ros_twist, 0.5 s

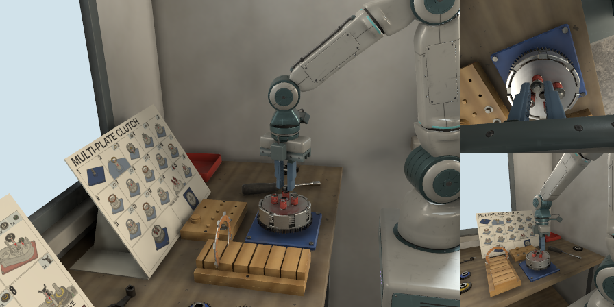R 398 43 931, 0 0 -100, -96 29 0, 18. Base. Camera 230 1056 1402, 27 -90 -35, -96 -26 -6

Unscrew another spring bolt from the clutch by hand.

twist: {linear: {x: 0.000, y: 0.000, z: 0.000}, angular: {x: -0.01, y: 0.00, z: -0.90}}
gripper: {position: 0.000}
cmd_vel: {linear: {x: 0.000, y: 0.000}, angular: {z: 0.000}}
